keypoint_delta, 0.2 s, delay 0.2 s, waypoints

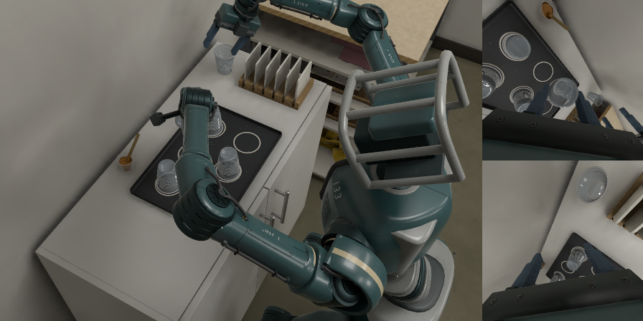R -26 1002 1146, -47 88 -10, 85 48 21, 80. L -102 1012 881, -16 85 51, -8 -52 85, 49. Base. Camera 2002, 2 80 60, 100 -3 0

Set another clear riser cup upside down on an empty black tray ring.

R493488556528535553540492574 L520501549473530452455496447 B500500500
